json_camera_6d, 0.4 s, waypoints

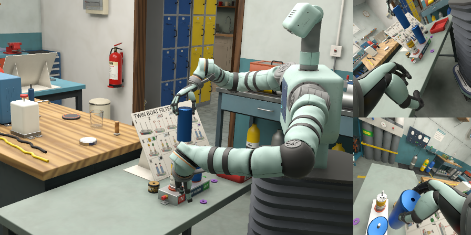R 33 -21 1680, 5 100 -7, -97 3 -23, 50, tips 13 8 105, 18 71 105, 3 72 105. L 26 245 1309, 13 94 33, 36 26 -89, 21, tips 14 -16 90, 14 -63 92, 5 -36 62. Base. Camera 722, 4 -97 -26
{"right": {"position": [0.033, -0.021, 1.680], "rotation": [0.229, -0.084, -0.970, -0.972, 0.030, -0.232], "gripper": 0.050, "thumb": [0.013, 0.008, 0.105], "index": [0.018, 0.071, 0.105], "middle": [0.003, 0.072, 0.105]}, "left": {"position": [0.026, 0.245, 1.309], "rotation": [0.924, -0.232, 0.304, 0.360, 0.264, -0.895], "gripper": 0.021, "thumb": [0.014, -0.016, 0.090], "index": [0.014, -0.063, 0.092], "middle": [0.005, -0.036, 0.062]}, "base": [0.000, 0.000, 0.000]}

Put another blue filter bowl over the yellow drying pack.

{"right": {"position": [0.000, -0.014, 1.595], "rotation": [0.232, -0.087, -0.969, -0.972, 0.020, -0.234], "gripper": 0.036, "thumb": [0.015, 0.036, 0.099], "index": [0.017, 0.053, 0.103], "middle": [0.004, 0.060, 0.103]}, "left": {"position": [0.026, 0.245, 1.309], "rotation": [0.924, -0.232, 0.304, 0.361, 0.265, -0.894], "gripper": 0.021, "thumb": [0.014, -0.016, 0.090], "index": [0.014, -0.063, 0.091], "middle": [0.005, -0.036, 0.062]}, "base": [0.000, 0.000, 0.000]}
